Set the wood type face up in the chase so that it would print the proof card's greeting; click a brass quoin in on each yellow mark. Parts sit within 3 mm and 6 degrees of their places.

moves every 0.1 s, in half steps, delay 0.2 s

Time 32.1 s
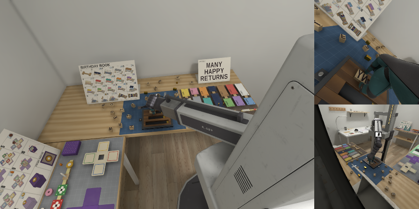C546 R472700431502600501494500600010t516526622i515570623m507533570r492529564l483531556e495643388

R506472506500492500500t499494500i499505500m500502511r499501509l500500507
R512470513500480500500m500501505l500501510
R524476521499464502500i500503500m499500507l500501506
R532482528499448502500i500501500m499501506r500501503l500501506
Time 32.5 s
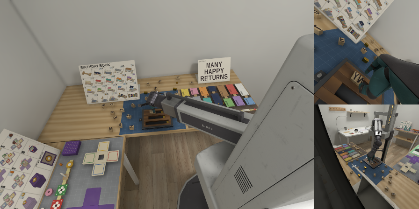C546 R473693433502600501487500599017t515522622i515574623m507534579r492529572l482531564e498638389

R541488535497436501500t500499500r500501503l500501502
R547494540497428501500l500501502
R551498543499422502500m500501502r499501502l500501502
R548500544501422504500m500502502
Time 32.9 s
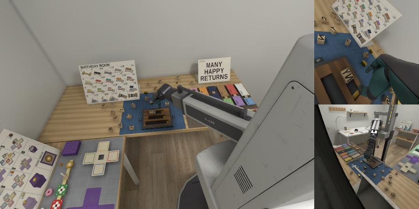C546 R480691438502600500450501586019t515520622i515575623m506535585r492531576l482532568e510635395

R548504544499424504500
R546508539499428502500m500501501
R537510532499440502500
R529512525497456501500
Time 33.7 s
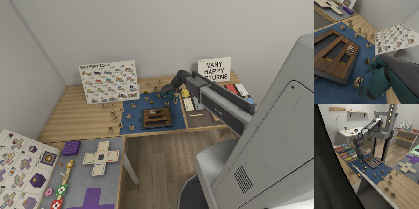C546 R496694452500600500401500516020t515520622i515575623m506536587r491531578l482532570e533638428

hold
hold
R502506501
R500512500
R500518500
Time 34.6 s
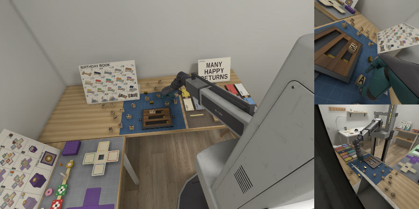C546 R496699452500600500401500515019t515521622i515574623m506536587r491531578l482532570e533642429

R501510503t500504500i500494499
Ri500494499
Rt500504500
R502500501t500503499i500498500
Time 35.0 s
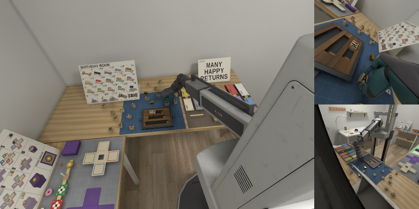C546 R496702452500600500401500515011t515526622i515567623m506536587r491531578l482532570e533645429

Rt501510497i501492499m500499497r500499496l501500498
Rt502516494i503484496m500498496l502499496
Rt502516495i503482496m500498496r501499496
Rt502517494i503481495m500498496r501499496l502500496
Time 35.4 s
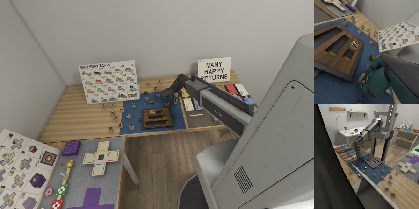C546 R496702452500600500401500515009t515528622i515566623m506536585r491531577l482532569e533645429

Rm500498496r500499496l501499496
Rm500499496r500499496
R501494503m501499496r500499496l501499496
R502484501m501499496r500499496l501500496
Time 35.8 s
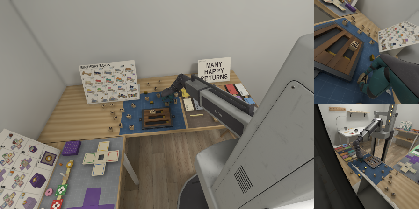C546 R496702452500600500401500515006t515528621i516565623m506534581r492530573l483531563e533645429

R499474497500504500500m500499496r500499496
R496466494500512500500m500499496r500499496l500500497
R488464487500528500500m500499496r500500496
R480466478500546500500
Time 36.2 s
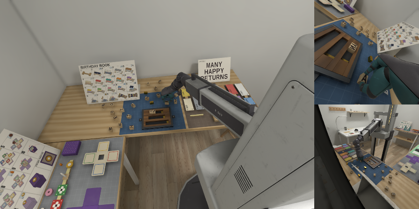C546 R496698452500600500402500518006t515528621i516565623m507533576r492529568l484531559e533643428

R473476469500562500500m500500497r500500497l500501499
R468488463500574500500
R467496461500578500500
R465500462500578500500m500500498r500501498
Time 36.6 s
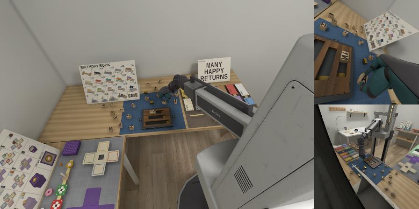C546 R490692445500600499420501561006t515528621i516565623m507532572r492528565l483531557e526636410

R465502462501578498500
R465504462501576498500
R471508469503566499500
R478510478503552499500
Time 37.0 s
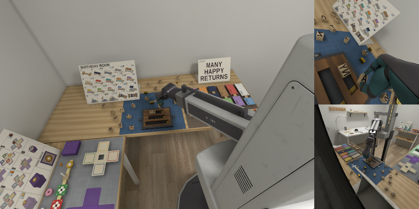C546 R483692437500600499461501592006t515528621i516565623m507532570r492529564l483531556e515636397

R488510487501532498500
R495510496498516499500
R498508499
hold
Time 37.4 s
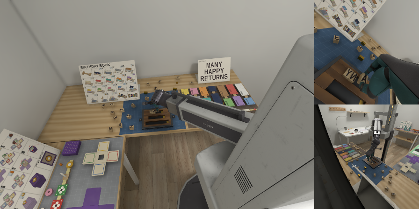C546 R479694433500600500493500600006t515528621i516565623m507532570r492529564l483531556e503637388

hold
R502500501501500498500
R502504501
R501508503501502498500
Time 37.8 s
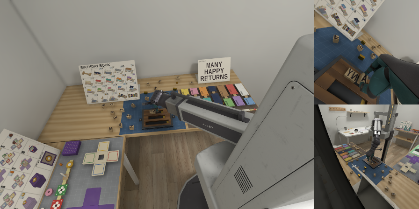C546 R478694432500600500495500600006t515528621i516565623m507532570r492529564l483531556e501638388

R501510503
R501510503
R503508503
R503508503
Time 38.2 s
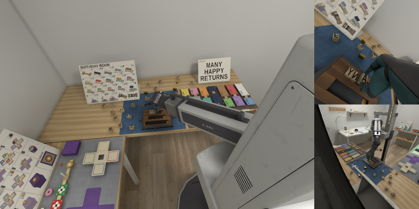C546 R478696432501600500495500600006t515528621i516565623m507532570r492529564l483531556e501640388

R502510501
R500510500
R501510503
R501510503
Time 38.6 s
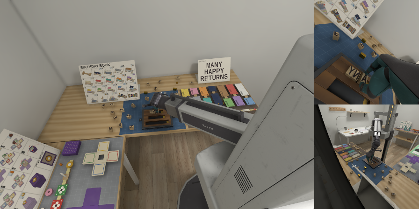C546 R478698432501600500496500600006t515528621i516565623m507532570r492529564l483531556e501641388

R497508501
R496506501
R497504501
hold
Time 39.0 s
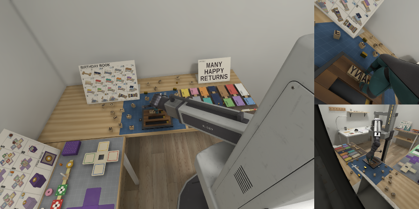C546 R478700432501600500495500600006t515528621i516565623m507532570r492529564l483531556e500643388

hold
R499500502t501510498i501490498
R499498502t500501500i500499500r500500499
R499498502t500499500i500501500r500501500
Rr499500500
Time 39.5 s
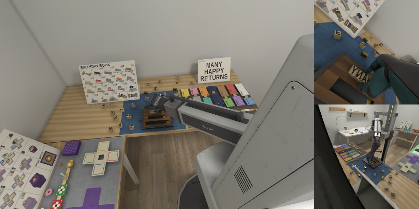C546 R477700432501600500495500600007t515527622i515566623m507532570r492529564l483531556e500643388

R501500503t500499500i500501500r499500500
Rr500499500
Rt500498500i500502500m500500501
hold
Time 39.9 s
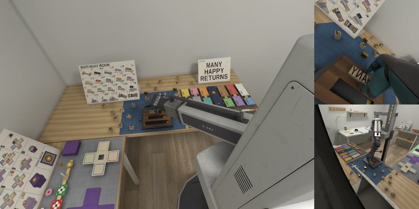C546 R477700432501600500495500600009t515525622i516567623m507532570r492529565l483531556e499643388

hold
Rt500499500i500502500m500500503r500500503l500499505
Ri500502500m499502510r499502509l500499507
Rt500499500i499503500m499502511l500500506
Rm500501505r499501506l500501508
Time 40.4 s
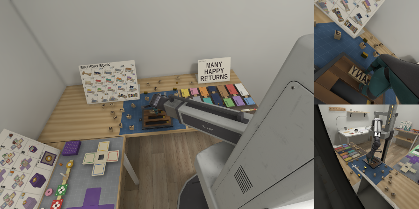C546 R477700432501600500495500600012t515524622i516570623m507532572r492529567l483531559e499643388

R502496501m500501505r500501505l500502507
R502490501m500501503r500501503l500501503
R499482502m500501505r500501503l500501502
R497474501t500497500i500503500m500501503l500501502
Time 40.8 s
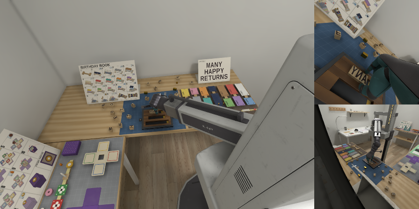C546 R477700432501600500495500600015t515523622i515572623m507534581r492531576l482532567e500642388

R483466494m500501503l500501503
R465462486m500501502
R439464474m500502502
R416468466500498500500l500500501
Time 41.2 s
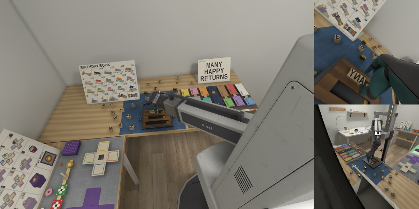C546 R475694432501600500496500600018t515521622i515574623m507535585r491531578l482532569e498638387

R396476457
R387484454499498502500
R381492452499496502500
R381496452
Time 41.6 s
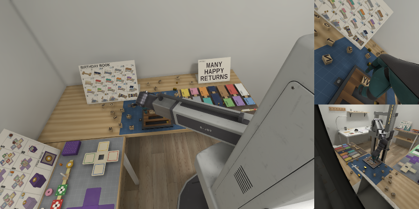C546 R457687424501600501495499600021t515520622i515575623m507537587r491531579l482532570e482633382

R381502452497498501500
R383506453497496501500
R384514451499496502500
R391522453
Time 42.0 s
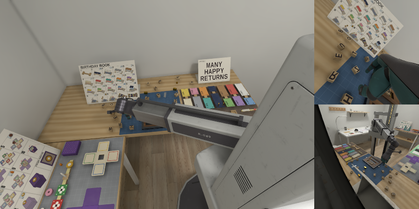C546 R430686412501600500493500600021t515520622i515575623m507537587r491531579l482532570e458632374

R409526464499498502500
R433526474
R459520484
R480514491499498502500
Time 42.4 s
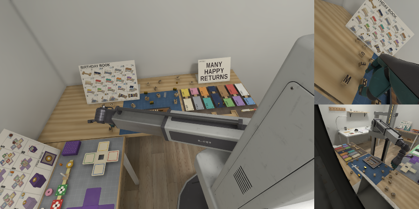C546 R404692401501600500491500600021t515520622i515575623m507537587r491531579l482532570e433638365

R494506498
hold
hold
R501506504
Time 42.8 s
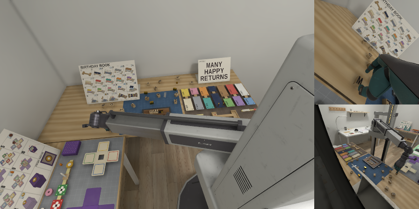C546 R400694399500600500490500600021t515520622i515575623m507537587r491531579l482532570e430640364

R501512504
R501518504499502502500
R503522503t500501500
R501522503t500505500i500496500
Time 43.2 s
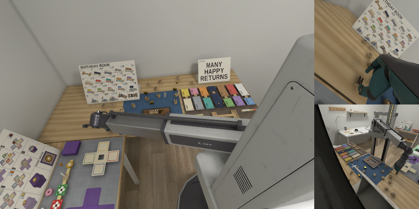C546 R400696399500600500490500600021t515520622i515575623m507537587r491531579l482532570e430642364

R501520503
R501516503i500496500
R501512503t500503500i500497500
Rt500503500i500496500
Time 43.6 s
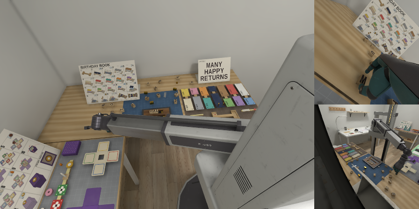C546 R400701400499600500491500600015t515524622i515572623m507537587r491531579l482532570e430646365

R502500501t500503500
Rt500504500i500496500
Rt500504500i501495499
Rt500502499i500496499m500499499
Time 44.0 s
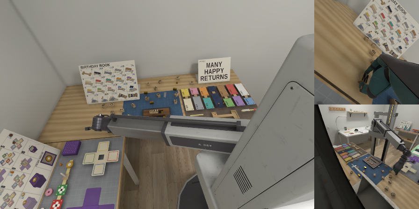C546 R400702399499600500491500600011t515527622i515569623m507537587r491531579l482532570e430647364

Rt501509497i502490498m500498496r500499496l501499498
Rt501516494i502484496l501499496
Rt502518494i503483496m500498496r500499496
R501498503m500498496r500499496l502499496
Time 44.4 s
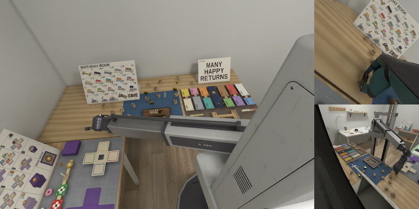C546 R400702399499600500491500600009t515527622i515567622m507536586r491531578l482532570e430647364

R501492503t502516495m500498496r500499496l501500496
R503484503i502483496m500498496r500499496
R509474505m500499496r500499496l501499496
R518462509m500499496r500499496l501500496
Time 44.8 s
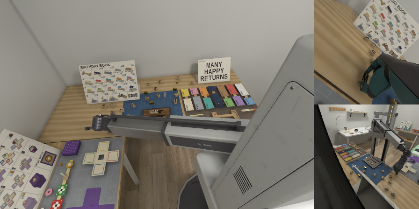C546 R400702400499600500491500600006t515529621i516566623m507534581r492530574l483531564e430646364

R541454516m500499496r500499496
R563452526m500499496r500499496l500500497
R589460536m500499496r500499496l500500498
R606468543500502500500
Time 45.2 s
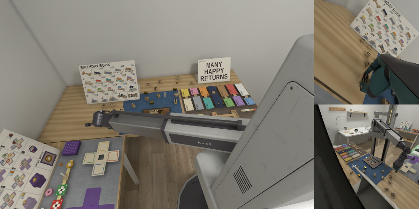C546 R406693402499600500491500600006t515528621i515566623m507532576r492529569l484531559e439637367

R617478547m500500497r500500497
R619488548501502498500
R621496549
R623500549m500501498r500501498
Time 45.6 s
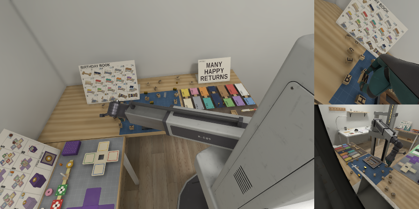C546 R430686411499600500492500600005t515528621i515566623m507532572r492528566l483531557e462632374

R623504549498502499500
R619508548
R615516547501502498500
R607524544
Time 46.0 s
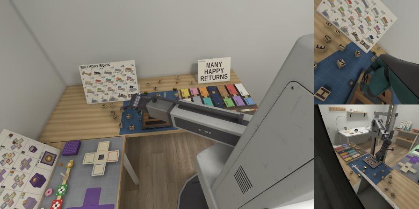C546 R454687421499600499493501600006t515528621i515566623m507532570r492529565l483531557e481632380

R590528538
R568526528500502500500
R543520517
R520514509
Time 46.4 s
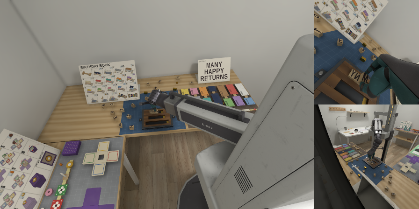C546 R477691430500600499493501600006t515528621i515566623m507533570r492529565l483531557e501636386

R509508505
hold
hold
hold
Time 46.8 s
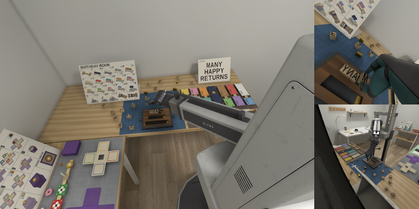C546 R483695432500600499494501600006t515528621i515566623m507533570r492529565l483531557e506638388

R499502502501502498500
R501506503501504498500
R502508501501504498500
R502508501
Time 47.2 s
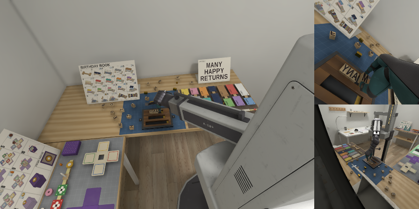C546 R483695432501600500496500600006t515528621i515566623m507533570r492529565l483531557e505639388

R501508503
R501508503
R501510503
R502510501
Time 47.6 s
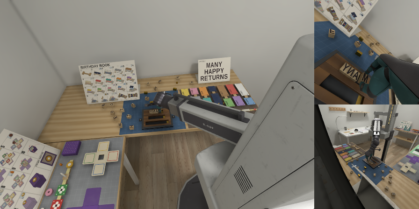C546 R483697432501600500496500600006t515528621i515566623m507533570r492529565l483531557e505640388

R502508501
R501508503t503517494r500500498
R499508502
R496508501
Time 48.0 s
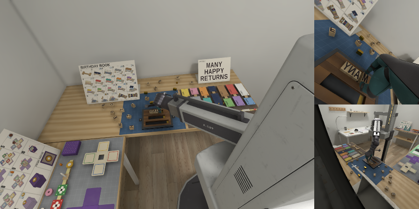C546 R483699432501600500496500600006t515528621i515566623m507533570r492529565l483531557e505642388

hold
R499502502
hold
hold
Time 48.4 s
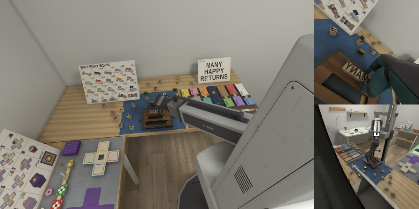C546 R482701432501600500496500600006t516529621i515566623m507533570r492529565l483531557e504643388

R499498502t501512496i501487497
Rt500504499i500496499r500500499
R499500502t500499500i500501500r500500501
Rr499500500
Rt501499500r500500499
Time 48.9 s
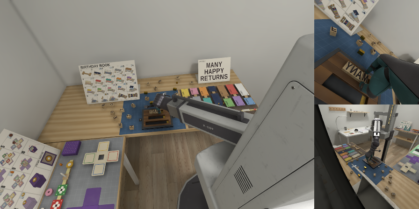C546 R482700432501600500496500600007t516528621i515567623m507533570r493529565l483531557e504643388

Ri501501500r500500499
Rt500498500i500502500
Rt500498500i500503500
Ri500502500
Rt500498500m500500506r499501505l499501504
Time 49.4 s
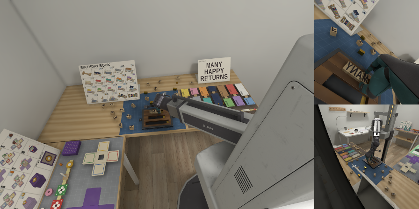C546 R482700432501600500496500600010t516526622i516569623m507533570r493529565l483531557e503643388

Rt500498500i500501500m500501505r499501506l499500505
Rt499498500i499502500m499502511l499501509
R501498503m500501506r500501503l500500505
R501496503m500500508r500502507l500501505
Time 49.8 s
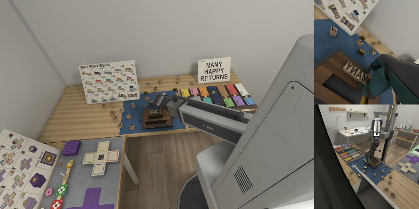C546 R482700432501600500496500600013t516524621i516571623m507533575r492529570l482531561e503643388

R501490503m500501506l500500505
R501482503r500501503
R505474504t500497500i500502500r500500502l500501504
R517470512m500501502
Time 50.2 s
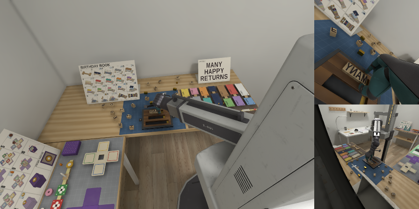C546 R482699432501600500496500600015t515523621i515573623m507534584r492531577l482531567e503641388

R531468526m500501502
R553472542m500502502
R573480558499500502500
R586494568
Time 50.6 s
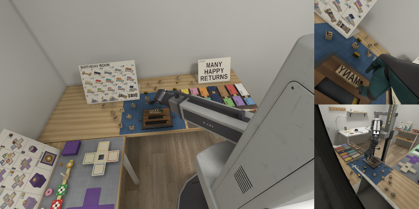C546 R485693435501600500496500600019t515520621i515574623m507535586r492531578l482532570e507637390

R591506572
R577512563
R559516548
R538516530502500501500
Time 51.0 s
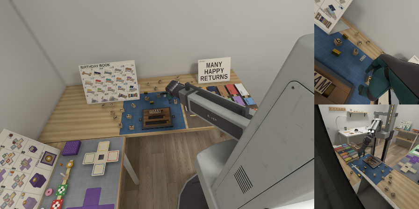C546 R503691449500600499496501600021t515520621i515575623m507537587r492531578l482532570e522635401

R520512516
R508506507
R503502503
hold
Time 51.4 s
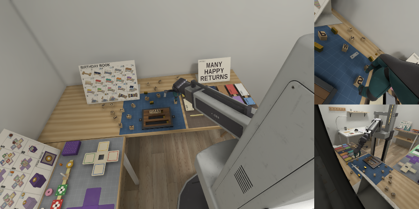C546 R512694456500600500496500600021t515520621i515575623m507537587r492531578l482532570e529638407

hold
R499506502
R499512502
R501518503500498500500
R501522503t500501500
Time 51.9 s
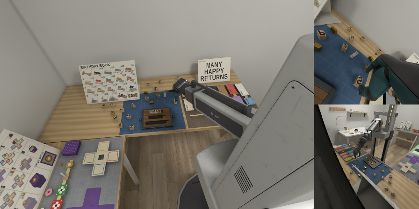C546 R512695457500600500496500600021t515520621i515575623m507537587r492531578l482532570e529639407

R501524503t500504500i500497500
R501522503
R501516503t500504500i500497500
R502510501t500503500i500497500
